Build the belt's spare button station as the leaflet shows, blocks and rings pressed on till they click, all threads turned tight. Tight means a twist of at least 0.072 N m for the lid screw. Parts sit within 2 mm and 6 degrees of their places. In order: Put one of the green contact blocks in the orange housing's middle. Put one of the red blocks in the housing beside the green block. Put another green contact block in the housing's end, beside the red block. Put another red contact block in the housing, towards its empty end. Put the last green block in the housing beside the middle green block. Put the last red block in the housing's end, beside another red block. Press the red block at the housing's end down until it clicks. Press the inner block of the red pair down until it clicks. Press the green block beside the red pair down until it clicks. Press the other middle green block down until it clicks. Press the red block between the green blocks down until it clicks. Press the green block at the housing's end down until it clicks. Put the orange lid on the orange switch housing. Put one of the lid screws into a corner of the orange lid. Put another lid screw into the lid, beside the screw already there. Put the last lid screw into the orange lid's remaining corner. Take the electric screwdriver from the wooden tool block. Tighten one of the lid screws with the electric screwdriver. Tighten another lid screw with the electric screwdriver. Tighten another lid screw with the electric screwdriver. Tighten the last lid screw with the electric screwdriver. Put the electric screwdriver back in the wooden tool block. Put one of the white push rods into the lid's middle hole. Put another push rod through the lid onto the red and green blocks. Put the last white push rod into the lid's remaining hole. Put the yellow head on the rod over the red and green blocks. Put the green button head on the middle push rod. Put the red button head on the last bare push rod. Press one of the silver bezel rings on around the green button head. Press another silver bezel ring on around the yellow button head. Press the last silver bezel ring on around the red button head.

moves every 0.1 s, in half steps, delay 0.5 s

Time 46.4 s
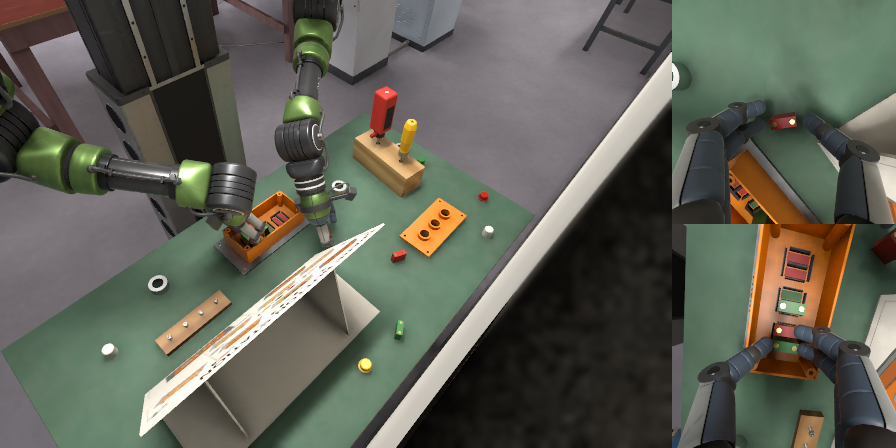C553 R460679381521596520588490453024t500479645i512519646m488521647e381602363 L506682386527596512507510401039t500529646i512473646m488473646e495601479

Lt500495500i500505500m500505500
Li500505500m500500501
Lt500497499i500501500m500502500
Lm500503499
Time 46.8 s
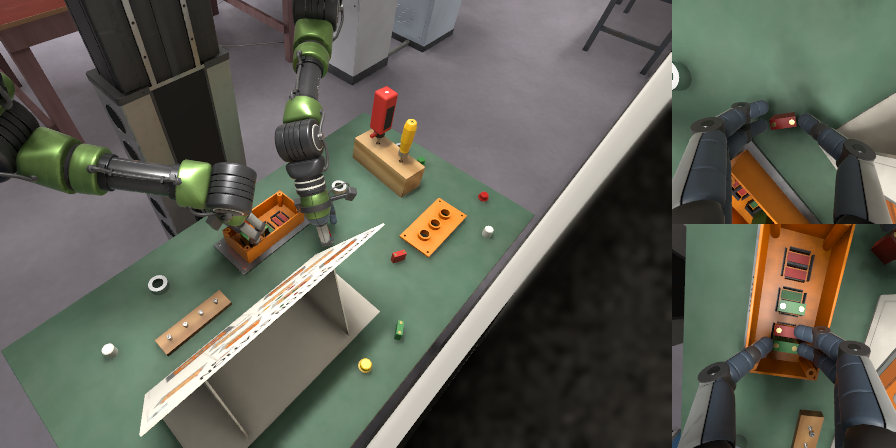C553 R460679381521596520588490453024t500479645i512519646m488521647e381602363 L506682386527596512507510401027t500522646i512478646m488478646e495601479

Lt500496499i500501499m500507498
hold
hold
Li500501500m500505499
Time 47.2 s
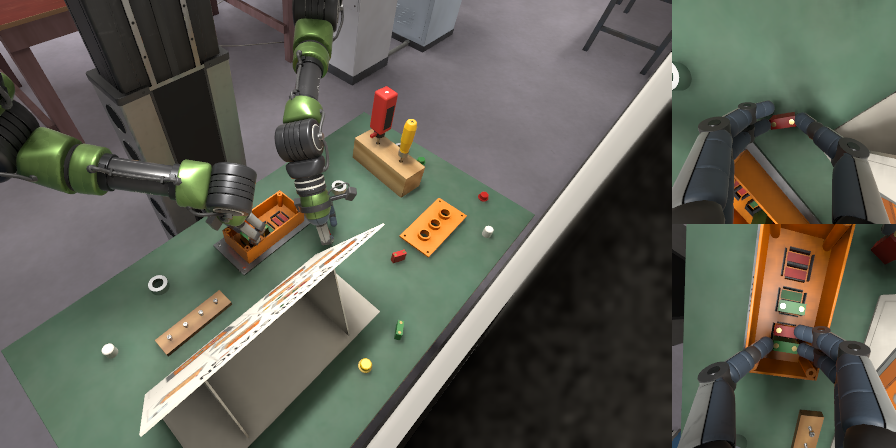C553 R460679381521596520588490453024t500479645i512519646m488521647e381602363 L506682386527596512507510401023t500520646i512482646m488477647e495601479

hold
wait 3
Rt500501500m500498500
Rt500501500m500501500
Rt500498500i500502500m500502500
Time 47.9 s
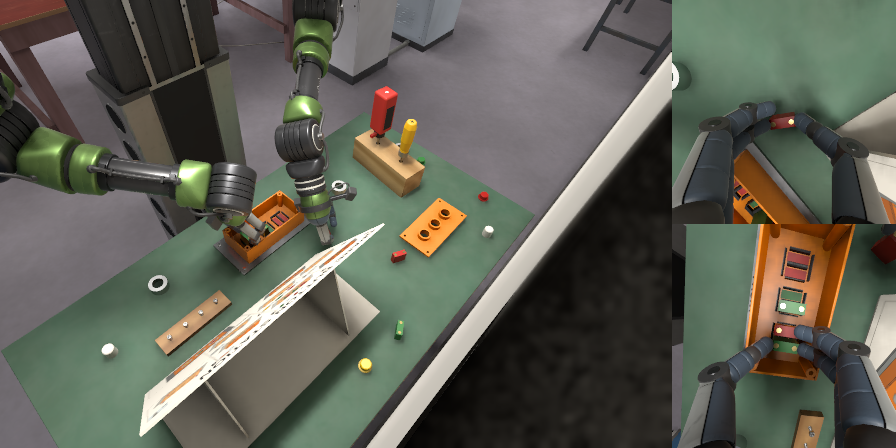C553 R460679381521596520588490453024t500479645i512519646m488522647e381602363 L506682386527596512507510401022t500520646i512483646m488478647e495601479

Rt500497500i500503500m500503500
Rt500495500i500505500m500505500
Rt500492500i500507500m500508500
Rt500490500m500510500
Rt500490501m500511501
Rt500489501m500513501
Rt500488501i500501500m500515502
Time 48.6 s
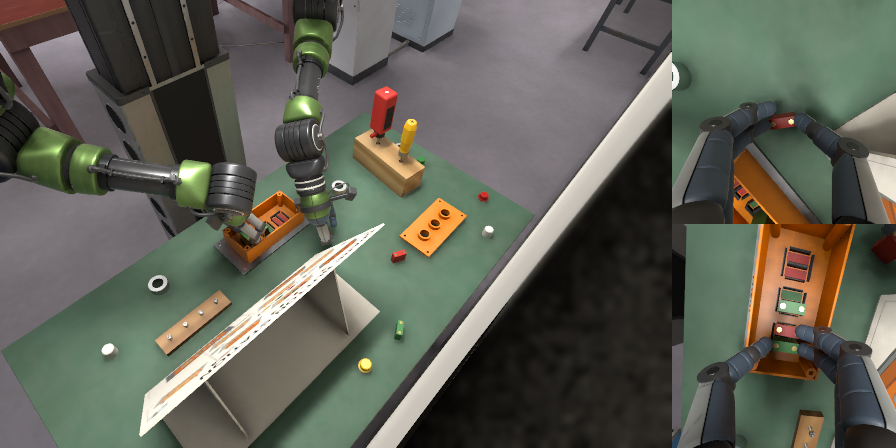C553 R460679381521596520588490453027t500478645i512523646m488522646e381602363 L506682386527596512507510401022t500520646i512483646m488478647e495601479

Rm500516502
Rt500487502m500518502
Rt500486502m500519502
Rt500485502m500521502
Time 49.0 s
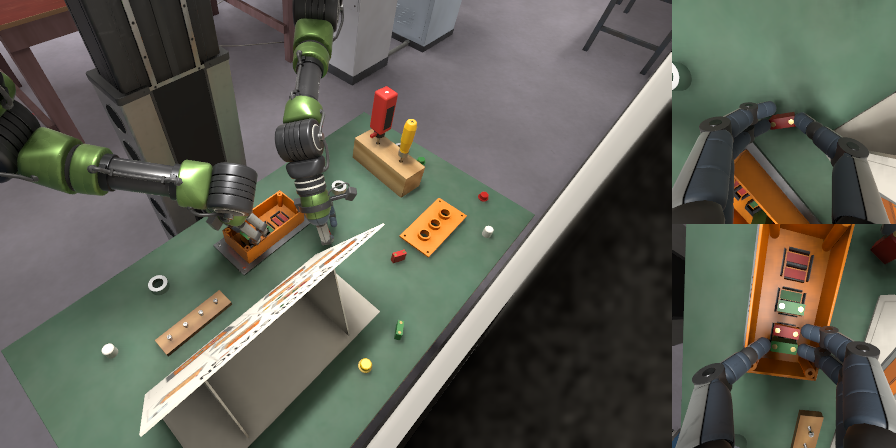C553 R460679381521596520588490453031t500476644i512527646m488521645e381602363 L506682386527596512507510401022t500520646i512483646m488478647e495601479

Rm500522502
Rt500484502m500523502
R498500500t500483503m500524503 L500496500
R498490500t500482503m500525503 L500486500
